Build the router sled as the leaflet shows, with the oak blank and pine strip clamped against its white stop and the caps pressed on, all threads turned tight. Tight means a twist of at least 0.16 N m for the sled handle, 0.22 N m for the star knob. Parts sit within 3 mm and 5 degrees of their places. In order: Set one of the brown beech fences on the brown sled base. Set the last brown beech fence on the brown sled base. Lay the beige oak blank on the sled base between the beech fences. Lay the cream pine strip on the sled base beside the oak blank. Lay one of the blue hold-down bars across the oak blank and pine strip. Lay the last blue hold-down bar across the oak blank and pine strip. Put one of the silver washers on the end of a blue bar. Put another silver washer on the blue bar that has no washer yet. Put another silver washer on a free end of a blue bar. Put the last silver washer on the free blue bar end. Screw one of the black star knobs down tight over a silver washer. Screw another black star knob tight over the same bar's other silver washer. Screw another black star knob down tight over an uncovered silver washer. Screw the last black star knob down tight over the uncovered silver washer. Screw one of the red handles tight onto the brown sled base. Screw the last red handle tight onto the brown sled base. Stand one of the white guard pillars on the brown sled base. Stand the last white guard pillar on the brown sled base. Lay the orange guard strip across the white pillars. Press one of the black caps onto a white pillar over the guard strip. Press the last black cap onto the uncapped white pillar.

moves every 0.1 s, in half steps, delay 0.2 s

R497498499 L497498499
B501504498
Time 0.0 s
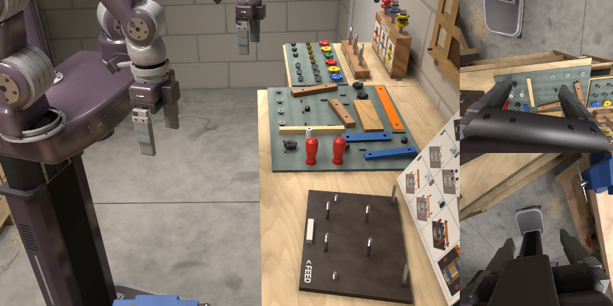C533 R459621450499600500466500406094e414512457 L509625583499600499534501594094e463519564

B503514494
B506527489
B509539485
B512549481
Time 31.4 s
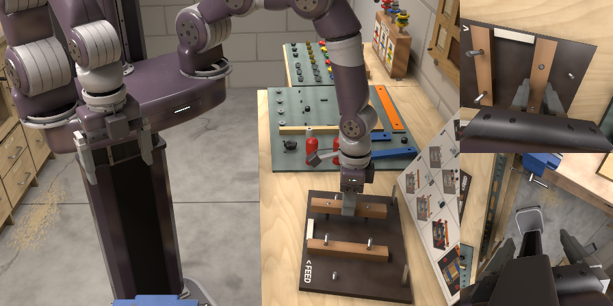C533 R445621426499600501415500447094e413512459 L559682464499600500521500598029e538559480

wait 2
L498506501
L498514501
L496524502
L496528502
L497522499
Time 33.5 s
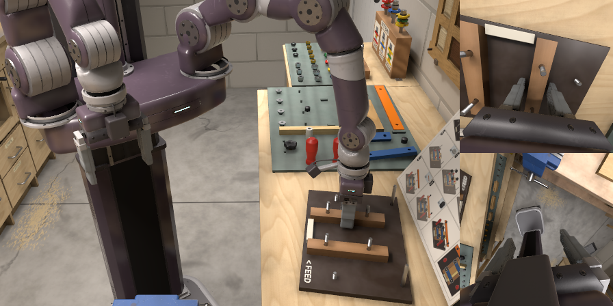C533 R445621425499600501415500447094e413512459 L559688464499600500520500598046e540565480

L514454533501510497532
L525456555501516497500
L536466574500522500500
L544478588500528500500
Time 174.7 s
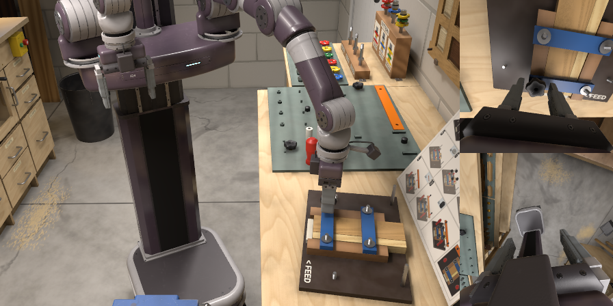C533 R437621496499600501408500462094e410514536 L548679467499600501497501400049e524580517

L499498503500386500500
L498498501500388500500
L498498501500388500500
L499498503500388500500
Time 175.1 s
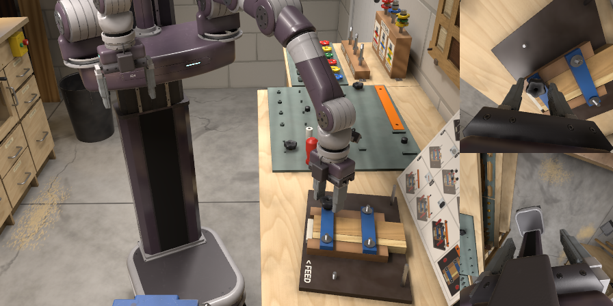C533 R437621496499600501408500462094e410514536 L548679467499600501574501433049e524580517

L499498503500388500500
L498498501500386500500
L496498502500386500500
L497498504500388500500
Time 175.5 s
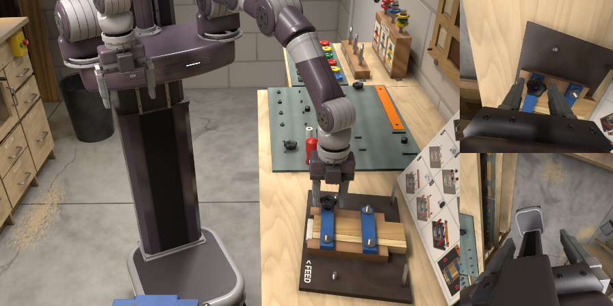C533 R437621496499600501408500462094e410514536 L549679467499600501599501512049e524580517

L499498503500388500500
L499498503500386500500
L498498501500386500500
L498498501500388500500
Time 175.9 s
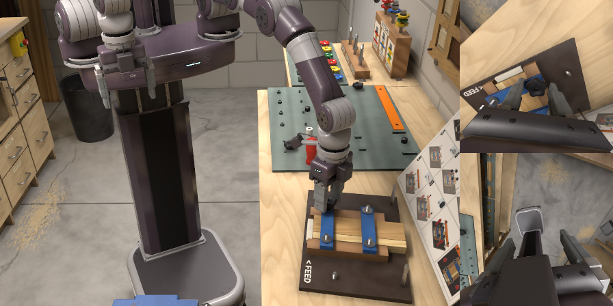C533 R437621496499600501408500462094e410514536 L548679467499600501556500583049e524580517

L499498503499388498500
L499498503499388498500
L498498501500388500500
L498498501500388500500
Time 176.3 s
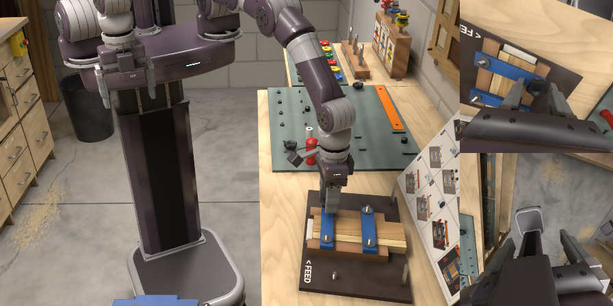C533 R437621496499600501408500462094e410514536 L548679467500600501474499597049e524580517

L499498503500386500500
L499496503499386498500
L499496503499398498500
L498498501500416500500
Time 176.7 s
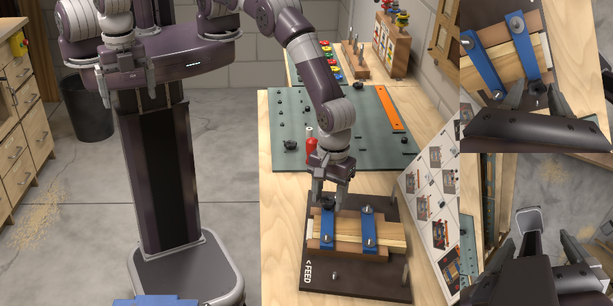C533 R437621496499600501408500462094e410514536 L548679467499600501410499544049e524580517

L498498501500442500500
L499498503500476500500
L499498503500496500460
L498498501500500500460
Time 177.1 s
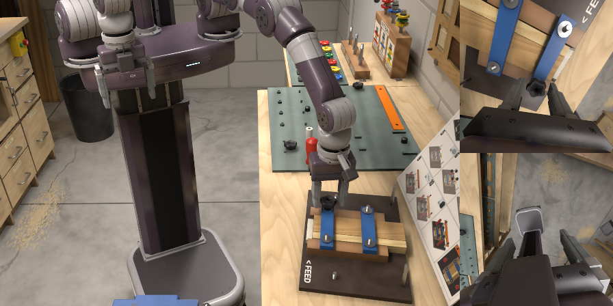C533 R437621496499600501408500462094e410514536 L548679467499600501400499491049e524580517

L498498501500500500460
L498498501499500498490
L498498501499500498490
L498498501500500500490
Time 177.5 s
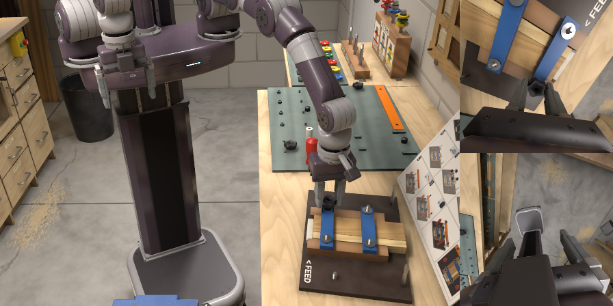C533 R437621496499600501408500462094e410514536 L548679467499600501400499490035e524580517

hold
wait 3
L498500501500530500500
L498500501500562500500
L498500501500586500500
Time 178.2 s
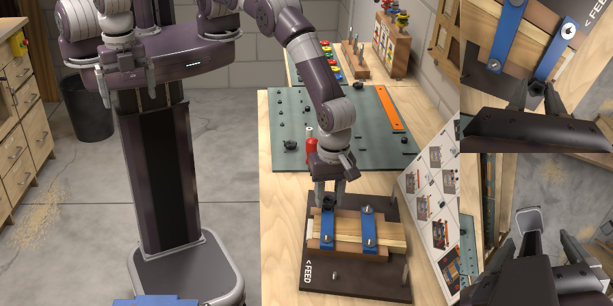C533 R437621496499600501408500462094e410514536 L548679467499600501400499499035e524580517

L498500501500602500500
L498500501500610500500
L498500501500614500500
L498500501500612500500
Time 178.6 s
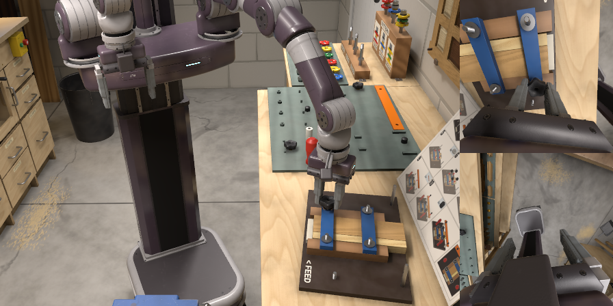C533 R437621496499600501408500462094e410514536 L548679467500600501425499567035e524580517

L498500501500612500500
L498500501500614500500
L498500501501612502500
L498500501501614502500
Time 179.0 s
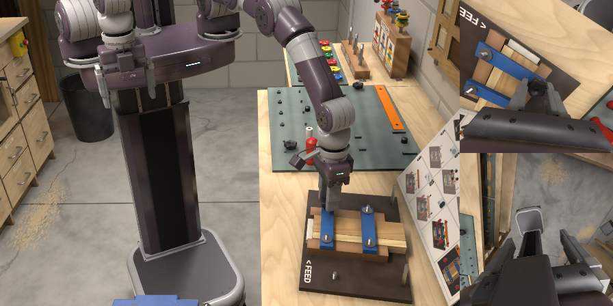C533 R437621496499600501408500462094e410514536 L548679467500600501501499600035e523580517

L498500501501612502500
L498500501501612502500
L498500501501614502500
L498500501500614500500
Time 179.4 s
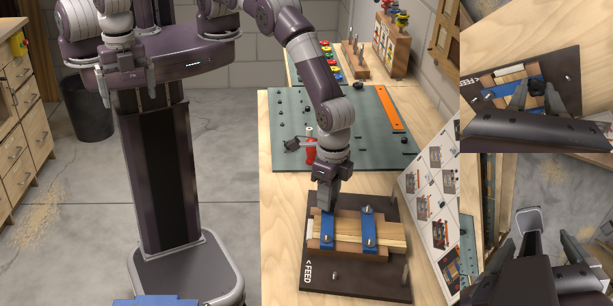C533 R437621496499600501408500462094e410514536 L548679467500600500576500565035e524580517

L498500501502614499500
L498500501502612499500
L498500501502612499500
L498500501502614499500
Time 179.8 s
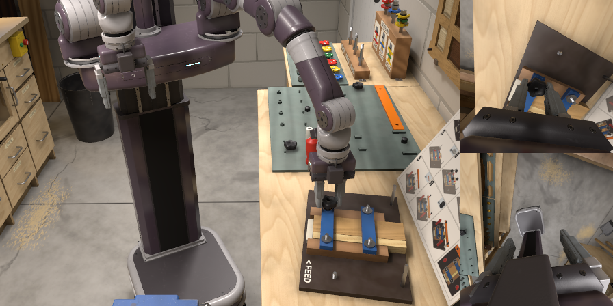C533 R437621496499600501408500462094e410514536 L548679467499600500599501485035e524580517

L498500501502614499500
L498500501502612499500
L498500501502612499500
L498500501500612500500
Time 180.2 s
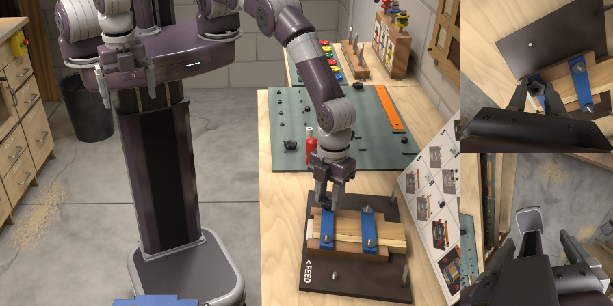C533 R437621496499600501408500462094e410514536 L548679467499600501553501415035e524580517

L498500501500612500500
L498500501500614500500
L498500501500610500500
L498500501500594500500
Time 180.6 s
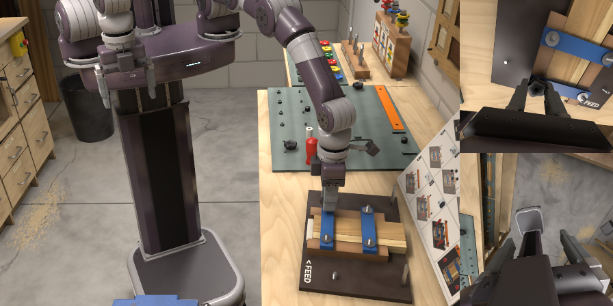C533 R437621496499600501408500462094e410514536 L548679467499600501471500404035e524581517

L498500501500570500500
L498500501500540500500
L498500501500514500500
hold
